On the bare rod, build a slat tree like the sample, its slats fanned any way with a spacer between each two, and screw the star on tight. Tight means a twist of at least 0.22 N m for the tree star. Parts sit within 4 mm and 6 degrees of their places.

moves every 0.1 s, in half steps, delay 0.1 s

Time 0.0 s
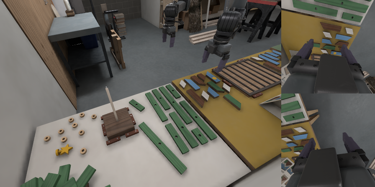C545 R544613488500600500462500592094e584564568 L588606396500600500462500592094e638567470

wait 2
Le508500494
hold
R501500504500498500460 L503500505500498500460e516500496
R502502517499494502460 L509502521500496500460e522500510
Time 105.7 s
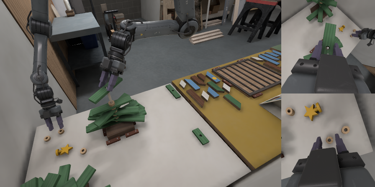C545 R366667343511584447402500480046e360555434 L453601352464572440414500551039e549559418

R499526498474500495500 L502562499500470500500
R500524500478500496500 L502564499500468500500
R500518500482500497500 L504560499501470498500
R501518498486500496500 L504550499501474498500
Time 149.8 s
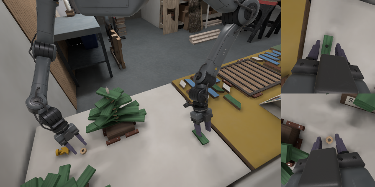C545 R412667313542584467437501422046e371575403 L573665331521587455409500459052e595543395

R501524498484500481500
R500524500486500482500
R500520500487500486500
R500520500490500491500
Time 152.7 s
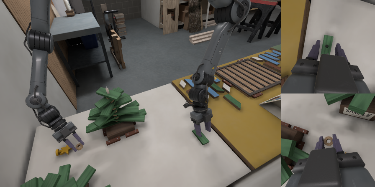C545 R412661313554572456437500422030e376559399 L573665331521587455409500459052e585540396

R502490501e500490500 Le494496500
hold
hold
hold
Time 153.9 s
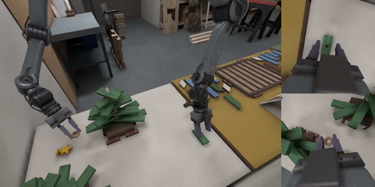C545 R419632319556572458441499420030e365557417 L573665331521587455409500459052e584540396

R545412541500490500500
R549416542501490498500
R550416544501490498500
R552418547501490498500
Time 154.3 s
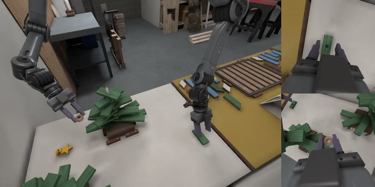C545 R429613329559572462447499416030e360556424 L573665331521587455409500459052e584540396

R552420547500490500500
R555424550500490500500
R557430550502490499500
R558440553502492499500
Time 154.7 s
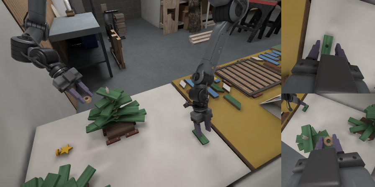C545 R441596340561572467453500412030e359555425 L573665331521587455409500459052e584540396

R559458551500494500500
R555480550500494500500
R546502543
R537516533
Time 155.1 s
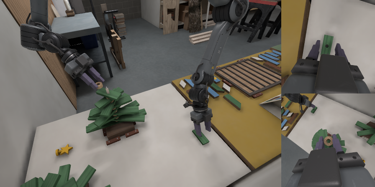C545 R453591350562572469456500410030e362557428 L573665331521587455409500459052e584540396

R523520521
R508518508
hold
R500502500
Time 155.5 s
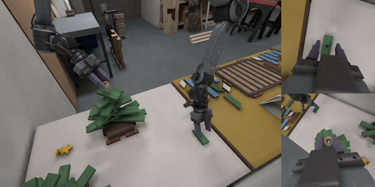C545 R456594353562572469456500410030e364558431 L573665331521587455409500459052e584540396

R500500500500498500500
hold
hold
R500502500
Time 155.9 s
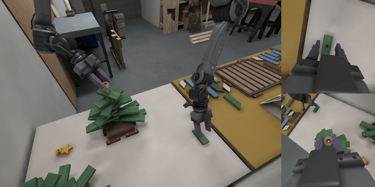C545 R456594353563572470457500410030e364558431 L573665331521587455409500459052e584540396

R502502501
R502504501
R500508500
R500510500
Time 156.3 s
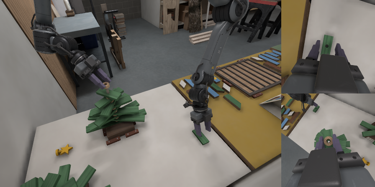C545 R456595353563572470457500410030e365558431 L573665331521587455409500459052e584540396

R499512502
R500510500
R500510500
R500512500
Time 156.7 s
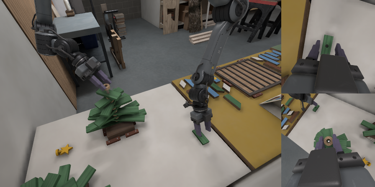C545 R456598353563572470457500410030e365558432 L573665331521587455409500459052e584540396

hold
R500502500
hold
hold
R500514500 L501508498494500498500
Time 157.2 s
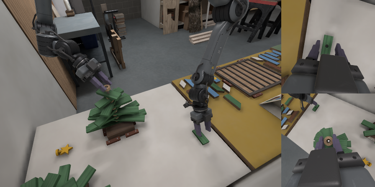C545 R456599353563572470457500410030e365558433 L573665331521587455409500459052e584540396

R501526498 L501516496489500495500
R498526499 L500522500484502492500
R498518499500500500516 L502524501478504490500
R499510502 L500522500478504490500
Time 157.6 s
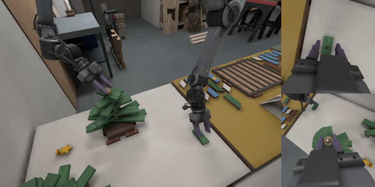C545 R456604353563572470457500410030e366559434 L573669330524579444408500460052e577547398

L498520499482502491500
L501520498487502494500
L500520500492502498500
L500516500
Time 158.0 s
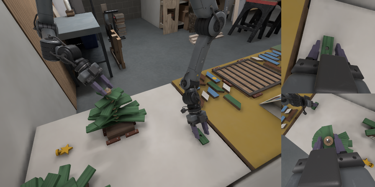C545 R456604353563572470457500410046e366559434 L573674330526572436408500462052e568553398

L500512500500498500460
L500508500500498500460
L500504500500500500460
hold
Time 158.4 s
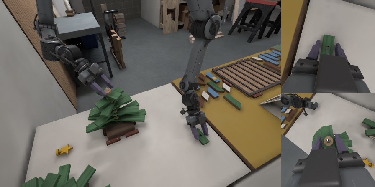C545 R456604353563572470457500410046e366559434 L573676330527572436408500461048e566555398

L502500501500500500460
L500500500500500500490
L500500500500500500490
L500500500501500498490
hold
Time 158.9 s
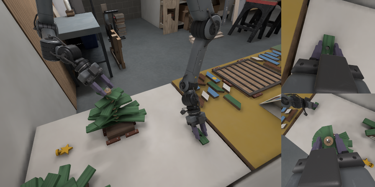C545 R456604353563572470457500410046e366559434 L573676330527572436408500461039e566555398

L500500500500500500500
hold
hold
R486490505 L498488499
R468478510 L496474501
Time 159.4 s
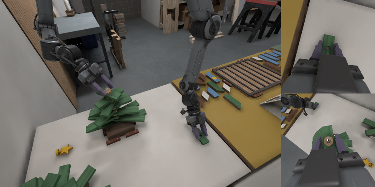C545 R455603354563572470457500410046e365558434 L573675330527572436408500461039e567554398

R440470515501498502500 L484454504
R417468517502494507500 L471436507e550460515
R401480507506488516500 L455424507
R399498498510482523516 L442422509
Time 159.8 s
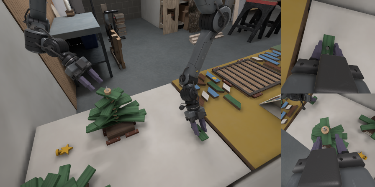C545 R438597357559576474461499408046e353550434 L567662331527572436408500461039e577546402

R406512489509478527500 L433424511
R412522487509476527500e459462427 L429428512
R420528483509476529500e460454419 L424432513
R425528478508478531500e467454421 L420434512
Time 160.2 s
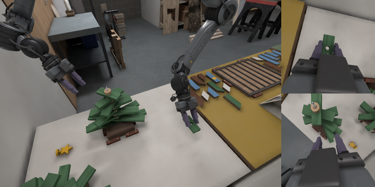C545 R419602354545589489478499403060e343541419 L551645334527572436408500461039e580543405

R433532478506478531500e481460425 L420434514498506499500
R438534475504476530500e488464429 L419436516498512499500
R442536470502476530500e496468429 L417438515500520500500
R445536467502478530500e502468430 L413440514500526500500
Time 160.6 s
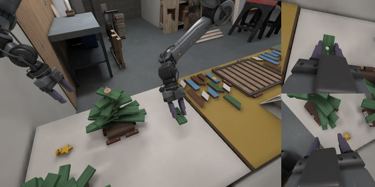C545 R405609348525597498495499400062e340533404 L533631338521572434405500470039e579543408

R450538464500478531500e508470430 L411440514498528499500
R453538459498478531500e514472431 L411442516498532499500
R454540455498478531500e520474431 L409442515500534500500
R459540452496478530500e527482439 L411442514500534500500
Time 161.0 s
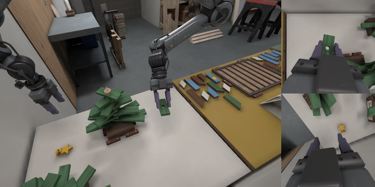C545 R394618339502600500512500401062e343527388 L514618341505572431400500493039e577544409

R460542448494478530500 L411444516498536499500
R461546444492478529500 L410444518498536499500
R463550436492478529500 L411444516499536502500
R467552431490478528500 L409446515499536502500e485514494
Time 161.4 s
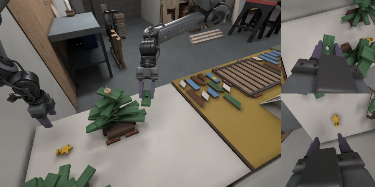C545 R385628327481598495529500404062e352528378 L494605345486572432402500520039e575546410

R474548435490482522500 L409446515500534500500e474522497
R477540446492486516500 L408448519500532500500e462526504
R484528460495492511500e528514487 L406452518500530500500e449532511
R494518476 L409456517500528500500
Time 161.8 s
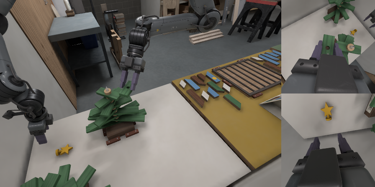C545 R380637314468594487539500408062e361530372 L474594349470572437410501544039e566552412

R499510489 L415468515499522502500
L424486515499516502500
L439504513500510500500
L454516510
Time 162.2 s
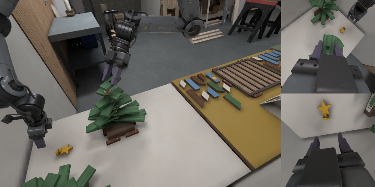C545 R379638313468594487539500408062e362531371 L457590352462571441416500555039e552558415

L474518505
L489516501
L498510499
hold
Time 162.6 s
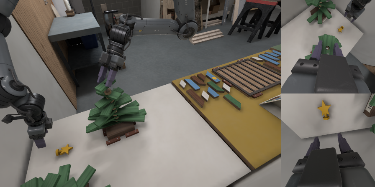C545 R379638313468594486539500408062e362531372 L453594352462571441417500555039e550559415

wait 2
L500502500
hold
L500506500
L500510500
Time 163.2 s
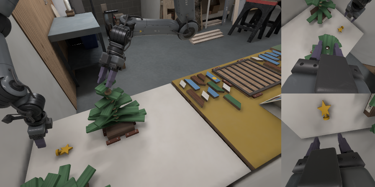C545 R379638313468594486539500408062e362531372 L453594352462571442417500555039e550559414

L500510500
L500510500
L500512500
L500512500
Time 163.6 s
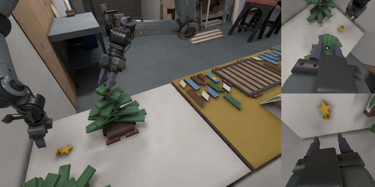C545 R379638313468594486539500408062e362531372 L453597352462571442416500555039e551559413

L500510500
hold
hold
hold
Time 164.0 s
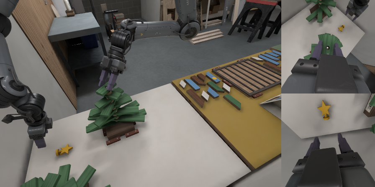C545 R379638313468594486539500408062e362531372 L453598352462571442417500555039e551559413

L500502500500506500500
L500502500500512500500
L498504499500520500500
L498506501500526500500e555488442
